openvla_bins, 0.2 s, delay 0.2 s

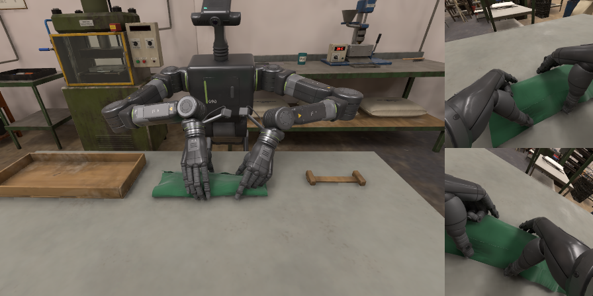R -40 100 672, 23 87 43, -9 46 -88, 96, tips 15 -13 123, 21 106 124, 4 107 125, -12 107 122, -28 105 102. L 47 104 665, -49 74 46, 9 -48 87, 67, tips 15 9 124, 15 -102 125, 7 -44 74, -10 -40 66, -22 -39 59. Base. Camera 1249, -3 -87 -49

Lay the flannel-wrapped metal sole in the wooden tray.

128 127 128 128 128 128 255 128 128 128 128 128 128 128 128 128 128 128 128 128 128 128 128 128 128 128 128 128 151 128 123 129 128 132 129 128 127 128 128 128 128 128 128 128 128 128 128
